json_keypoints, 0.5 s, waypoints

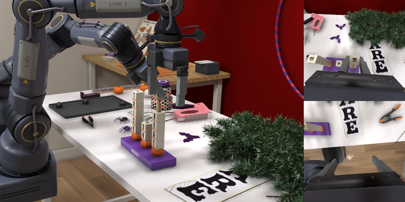R 321 -501 302, 0 0 -100, 0 -100 0, 110. L 452 -278 244, 64 -6 -77, -9 -100 0, 29. Base. Camera -254 -1316 571, 53 80 -27, 84 -54 3
{"right": {"points": [321.1, -501.4, 422.4, 320.9, -436.3, 302.5, 320.9, -566.3, 302.4]}, "left": {"points": [375.5, -271.2, 335.9, 450.1, -302.6, 243.9, 454.4, -253.6, 243.9]}, "base": [0.0, 0.0, 0.000]}

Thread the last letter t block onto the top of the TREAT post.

{"right": {"points": [321.1, -501.2, 422.4, 321.0, -436.2, 302.4, 321.0, -566.2, 302.4]}, "left": {"points": [376.1, -271.0, 298.4, 450.6, -300.0, 206.3, 454.7, -256.6, 206.3]}}
